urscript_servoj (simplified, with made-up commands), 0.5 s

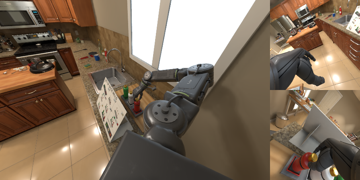R joints 84 114 -111 99 130 -54 -87, 269 -515 1096, 1 0 -100, 65 76 1, 16, tips 13 19 104, 13 60 106, 5 36 60, -8 34 53, -18 32 48. L joints -21 80 31 117 98 -65 6, 425 346 1253, -9 -24 -97, -94 34 0, 37, tips 12 -5 104, 13 -73 106, 5 -37 62, -9 -34 55, -18 -33 50. Torso joints 941. Base. Head -65 42. Camera 86 -76 1618, 32 -68 -66, -91 -42 0
right: servoj([1.4715, 1.9917, -1.9318, 1.7316, 2.2769, -0.9450, -1.5175])
right: rq_move(203)
right: set_thumb([0.013, 0.019, 0.104])
right: set_index([0.013, 0.060, 0.106])
right: set_middle([0.005, 0.036, 0.060])
right: set_ring([-0.008, 0.034, 0.053])
right: set_little([-0.018, 0.032, 0.048])
left: servoj([-0.3662, 1.3998, 0.5472, 2.0471, 1.7031, -1.1396, 0.1123])
left: rq_move(139)
left: set_thumb([0.012, -0.005, 0.104])
left: set_index([0.013, -0.073, 0.106])
left: set_middle([0.005, -0.037, 0.062])
left: set_ring([-0.009, -0.034, 0.055])
left: set_little([-0.018, -0.033, 0.050])
set_torso([0.941])
set_base([0.000, 0.000, 0.0000])
set_head([-1.1343, 0.7270])

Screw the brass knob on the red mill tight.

right: servoj([1.4377, 2.0263, -1.9214, 1.7903, 2.2469, -0.8317, -1.3764])
right: rq_move(255)
right: set_thumb([0.014, 0.030, 0.103])
right: set_index([0.014, 0.047, 0.103])
right: set_ring([-0.008, 0.033, 0.054])
left: rq_move(138)
left: set_middle([0.005, -0.036, 0.062])
left: set_ring([-0.009, -0.034, 0.056])
set_base([0.000, 0.000, 0.0001])
